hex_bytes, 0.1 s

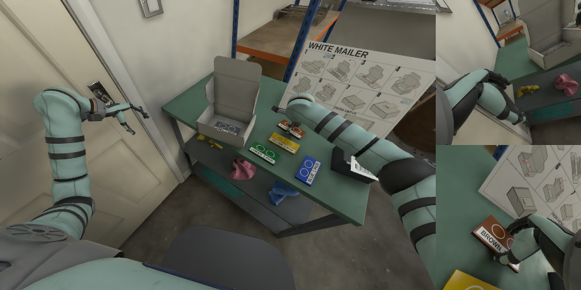R 317 489 442, 0 100 -1, 75 1 66, 50, tips 13 8 104, 18 71 105, 3 72 105. L -302 380 380, 35 94 -5, -33 8 -94, 68, tips 12 1 104, 18 -80 106, 3 -80 105. Base. Camera 501, -2 81 59, 100 3 0

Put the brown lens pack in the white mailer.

80080070E8008008008DD800800800800800800800800800800800800800800800272800800800800800800800800800800800800
